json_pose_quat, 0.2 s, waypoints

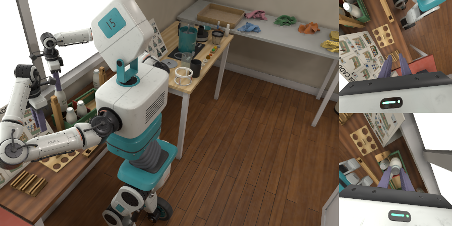R 514 -12 268, 0 0 -100, 80 -60 0, 31. L 311 291 322, 0 0 -100, -96 28 0, 26. Base. Camera -527 883 1184, 31 -70 -64, -89 -45 6
{"right": {"position": [0.514, -0.012, 0.268], "rotation": [0.000, 0.893, 0.450, 0.002], "gripper": 0.031}, "left": {"position": [0.311, 0.291, 0.322], "rotation": [0.001, -0.602, 0.799, 0.000], "gripper": 0.026}, "base": [0.000, 0.000, 0.000]}

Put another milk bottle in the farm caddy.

{"right": {"position": [0.514, -0.005, 0.265], "rotation": [0.000, 0.887, 0.461, 0.002], "gripper": 0.000}, "left": {"position": [0.310, 0.290, 0.323]}}
